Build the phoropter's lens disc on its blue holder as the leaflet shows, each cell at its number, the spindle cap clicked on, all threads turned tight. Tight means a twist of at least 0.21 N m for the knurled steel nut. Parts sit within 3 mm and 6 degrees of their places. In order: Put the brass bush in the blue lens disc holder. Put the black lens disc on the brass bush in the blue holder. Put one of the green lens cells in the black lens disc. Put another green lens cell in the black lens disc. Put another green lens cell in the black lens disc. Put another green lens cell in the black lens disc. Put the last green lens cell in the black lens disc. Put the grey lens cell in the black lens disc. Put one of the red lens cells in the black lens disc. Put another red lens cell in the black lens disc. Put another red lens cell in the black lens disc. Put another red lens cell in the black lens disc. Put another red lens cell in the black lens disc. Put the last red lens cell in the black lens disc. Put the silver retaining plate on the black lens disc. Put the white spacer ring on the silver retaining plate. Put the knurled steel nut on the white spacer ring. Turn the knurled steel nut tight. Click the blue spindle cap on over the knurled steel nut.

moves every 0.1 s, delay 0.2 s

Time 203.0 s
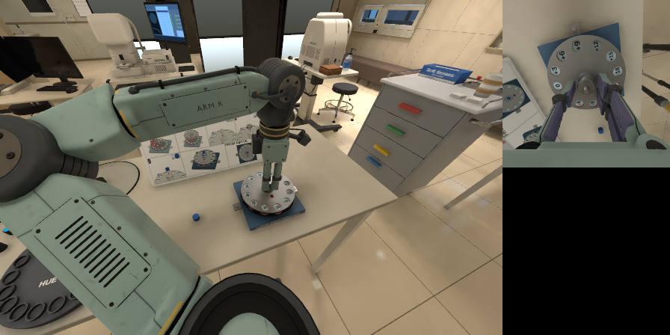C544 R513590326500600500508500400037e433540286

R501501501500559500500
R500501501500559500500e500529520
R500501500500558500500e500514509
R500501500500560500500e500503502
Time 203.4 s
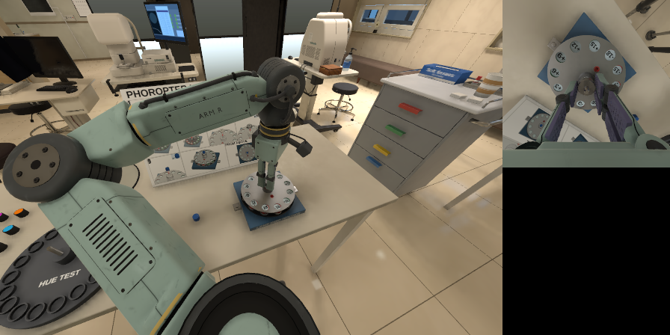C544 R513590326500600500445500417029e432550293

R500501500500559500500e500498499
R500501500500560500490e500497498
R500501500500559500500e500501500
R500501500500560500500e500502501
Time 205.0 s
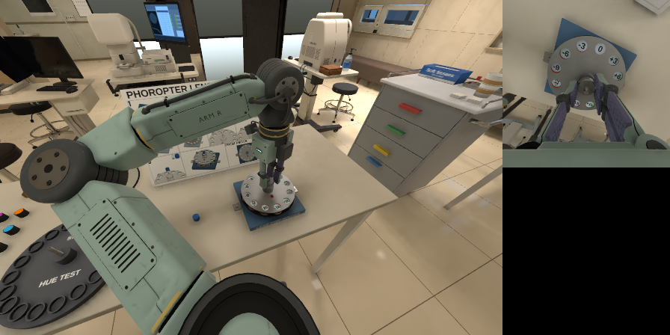C544 R513590326500600500581500558028e432554295

R500501500500559500500e500502501
R500501500500560500500e500497498
R500501500500559500500e501506504
R500501500500556500500e503519513
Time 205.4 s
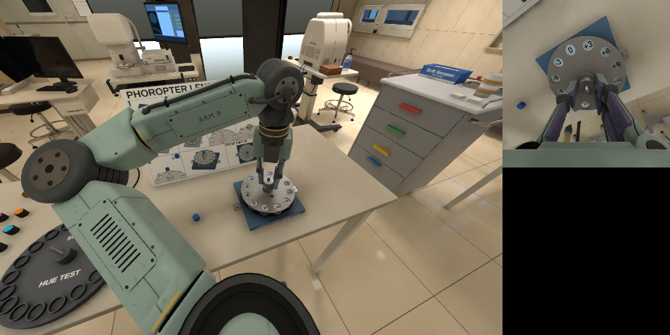C544 R513590326500600500599500485028e432554295

R500501500500536500500
hold
R500501500500502500500
hold
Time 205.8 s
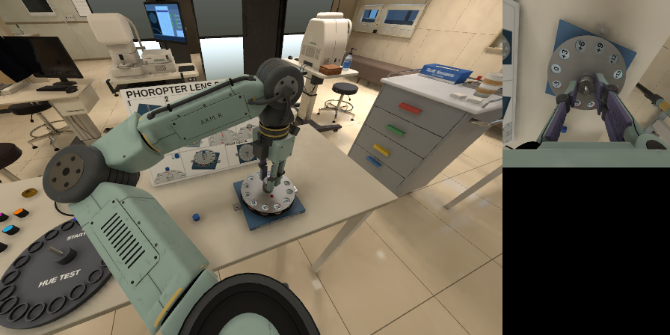C544 R513590326500600500563500422028e432559299

R500501500500496500510
R500501500500475500509e498486491
R500501500500453500500
R500499499500443500500e499468479
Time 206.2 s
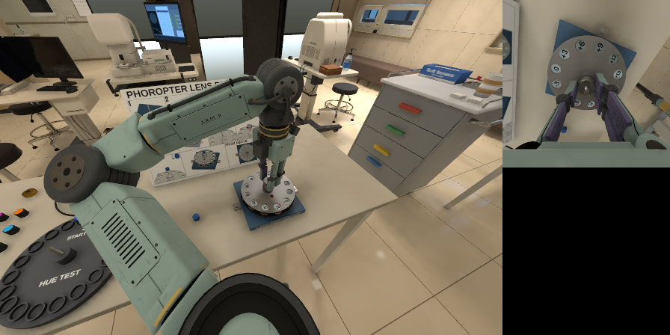C544 R513590326500600500567500426029e432559299

R500499499500440500500
R500499500500441500500e501480486
R500500500500440500500e500495496
R500500500500441500500e500499499
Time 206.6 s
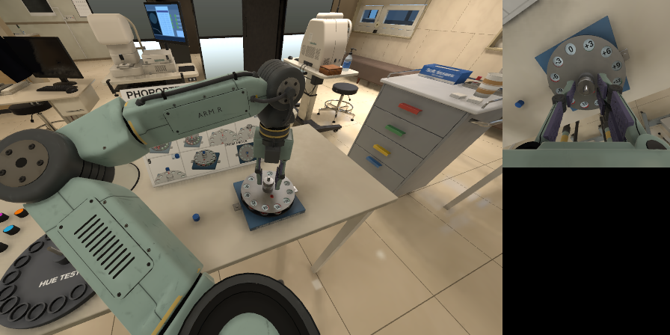C544 R513590326500600500600500500037e432547291

R500500500500441500500e500499499
R500500500500441500500e500500500
R500500500500441500500e500501501
R500500500500440500500e500501501
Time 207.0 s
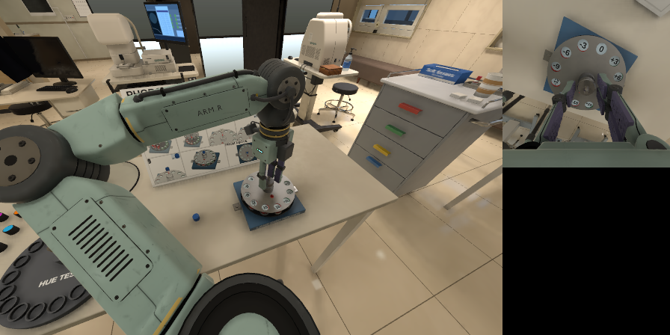C544 R513590326500600500565500576037e432545290

R501500500500441500500e499502501
R501500500500441500500e501498499
R500500500500441500500e501497498
R500500500500440500500e500500500
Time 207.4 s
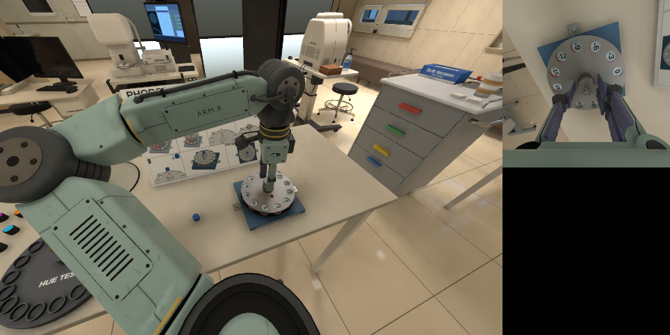C544 R514590326500600500483500599037e432545290

R500500500500441500500e500504503
R500500501500440500500e501501502
R500500501500440500500e500499500
R500500500500442500500e500498499
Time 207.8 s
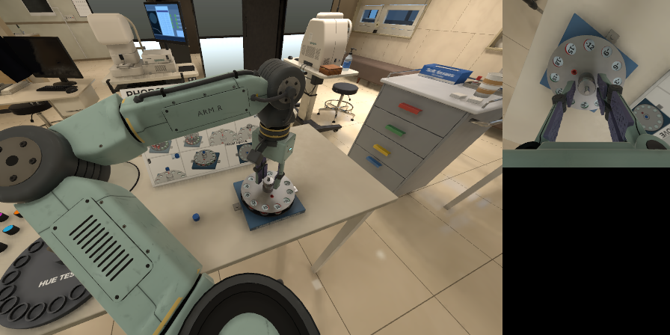C544 R513590326500600500413500549037e432545290

R500500500500441500500e500499499
R500500500500441500500e500502501
R500500500500441500500e500504503
R500500500500442500500e500499499
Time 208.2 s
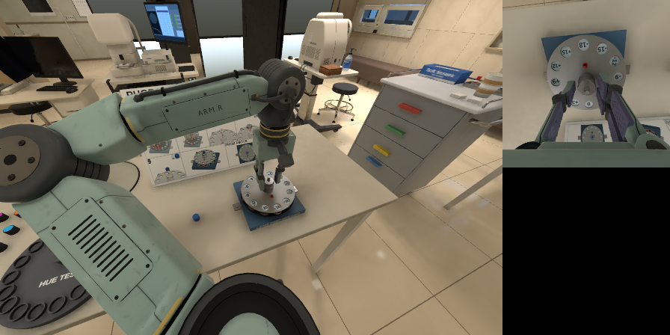C544 R514590326500600500407500465037e432544289

R500500500500441500500e500496497
R499500500500441500500e501489492
R499500500500444500500e500492494
R500500500500466500500
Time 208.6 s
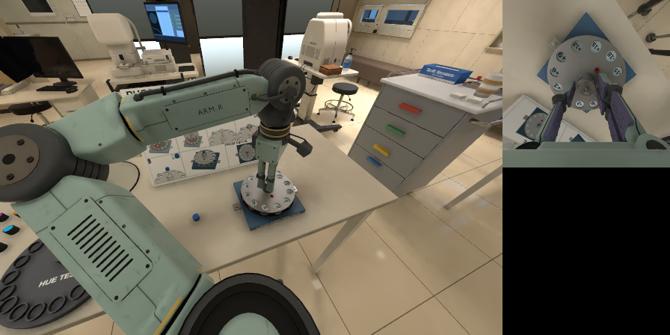C544 R514590326500600500467500406037e433544289

R500500500500487500500
hold
R500500500
R500500500500505500484
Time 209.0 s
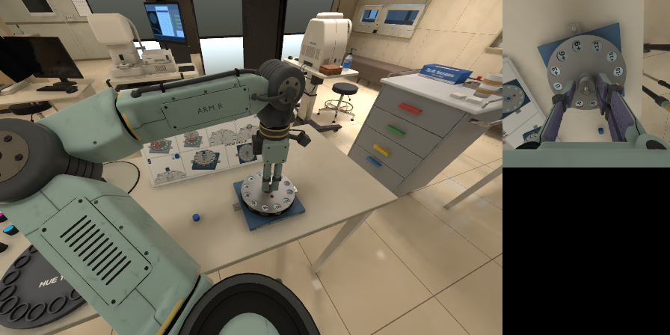C544 R513590326500600500509500400037e433542287

R500500500500525500500
R501500500500546500500
R501501500500557500500
R501501500500560500500e500521514
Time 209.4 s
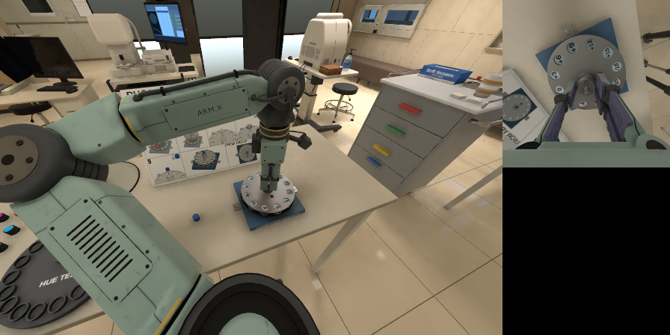C544 R513590326500600500485500401029e432544289

R501501500500560500500e500508505
R501501500500561500500e500506503
R501501500499560500490e499504502
R501501500499558500500e499497498
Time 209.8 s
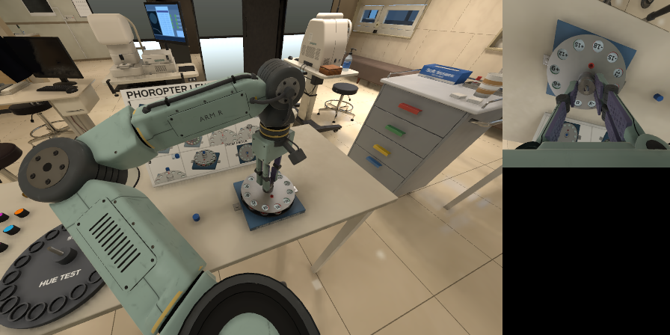C544 R513590326500600500414500449028e432553295

R501501500500558500500e500498499
R500501500500559500500e500500500
R500501499500561500500e500502501
R500501499500559500500e499500499
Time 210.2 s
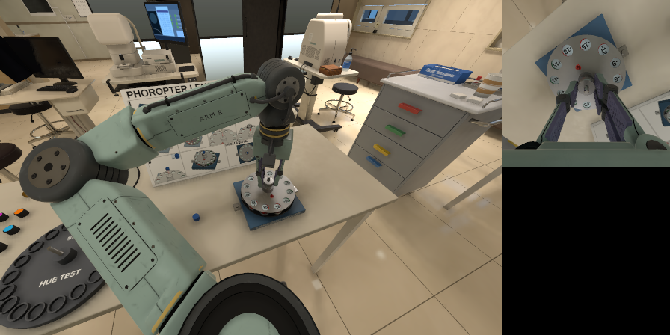C544 R513590326500600500405500532028e432553295

R500501500500559500500e500501500
R500501500500559500500e500500500
R500501500500559500500e500501501
R500501500500558500500e500500500
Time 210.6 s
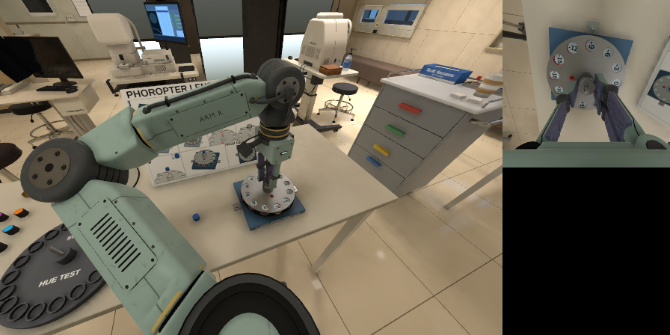C544 R513590326500600500465500594028e432554296

R500501500500560500500e500496497
R500501500500559500500e500500499
R500501500500559500500e499505502
R500501500500560500500e499503501
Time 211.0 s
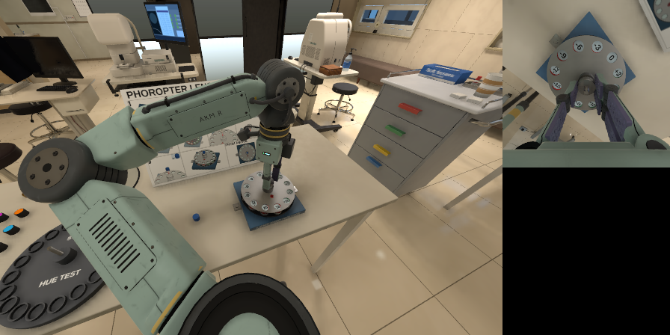C544 R513590326500600500549500587028e432553295

R500501500500559500500e500497498
R500501501500559500500e500500500
R500501501500560500500e500501501
R500501501500560500500e500500500
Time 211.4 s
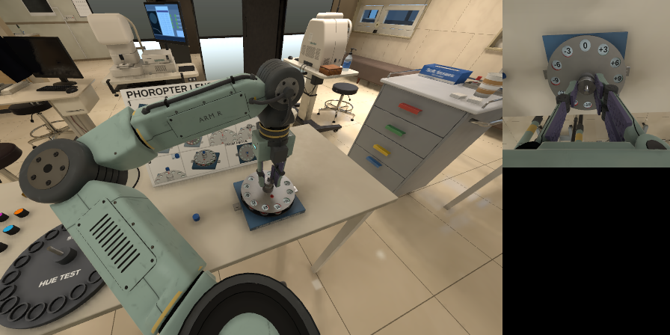C544 R513590326500600500598500518028e432554295

R500501501500559500500e501508505
R500501501500556500500e501507505
R500501500500534500500
R500501500500513500500e501499500
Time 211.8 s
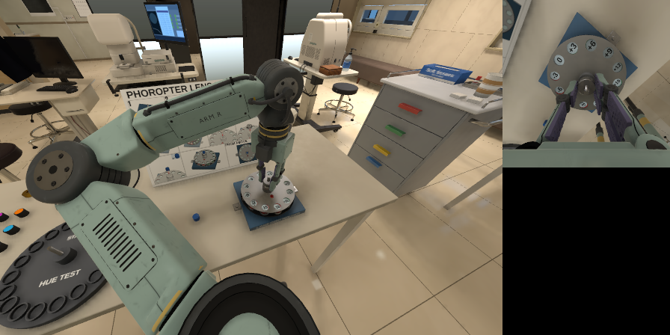C544 R513590326500600500577500436028e432555296

hold
hold
R500501500500475500510e500486491
R500501500500451500509e500472482
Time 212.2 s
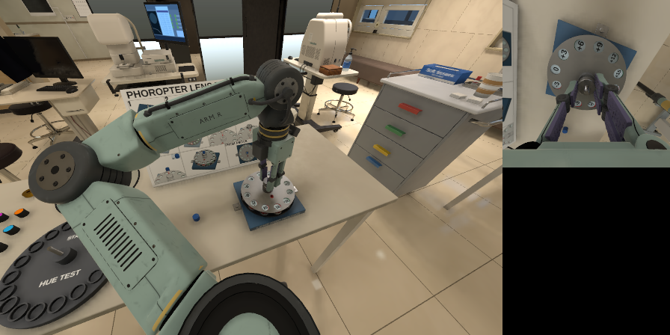C544 R513590326500600500562500422028e432556297

R500500500500441500500
R500499500500440500500e501481487
R500500500500441500500e501494496
R500500500500441500500e500501500
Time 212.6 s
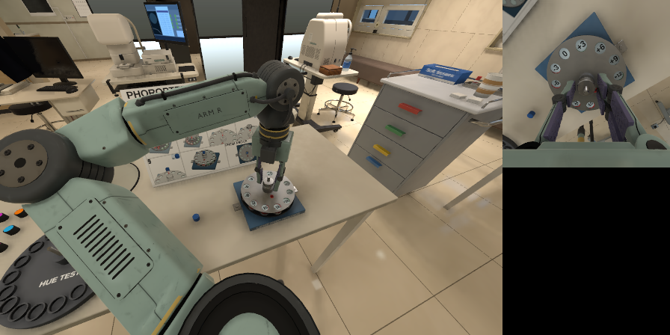C544 R513591326500600500598500478037e432547291

R500500500500442500500e499503502
R500500500500441500500e500498499
R501500500500441500500e500498499
R501500499500441500500e500502501
